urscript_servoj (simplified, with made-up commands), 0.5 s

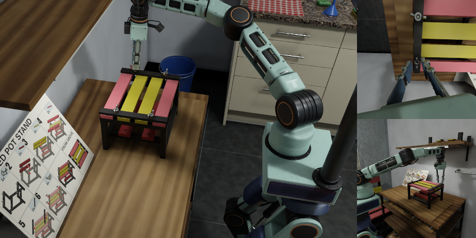R joints 55 67 78 54 115 -90 161, 618 -300 235, 8 -1 -100, -28 96 -3, 30. Torso joints 378. Base. Camera 278 1008 1064, 9 -77 -64, -99 -16 5
servoj([0.9579, 1.1617, 1.3667, 0.9430, 2.0140, -1.5715, 2.8168])
rq_move(200)
set_torso([0.378])
set_base([0.000, 0.000, 0.0000])

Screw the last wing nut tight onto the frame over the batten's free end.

servoj([1.0493, 1.1177, 1.4034, 1.1390, 2.0336, -1.4803, 2.9126])
rq_move(255)
set_base([0.000, 0.000, 0.0001])
